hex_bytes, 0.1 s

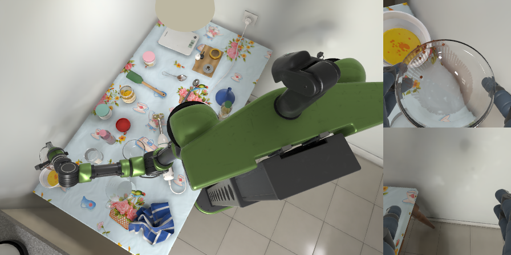R 638 1057 704, 25 63 74, 95 -1 -31, 126, tips 0 -75 146, 12 74 147, -12 74 147. L -596 1090 201, -56 81 17, -36 -43 83, 101, tips 0 59 146, 12 -63 147, -12 -56 147. Base. Camera 1264, 3 95 30, 100 -3 0

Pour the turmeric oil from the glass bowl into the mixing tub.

8008008008008008000008008008008008008008008008007E08227F486C89A88A505800800800800800800800800800800800800
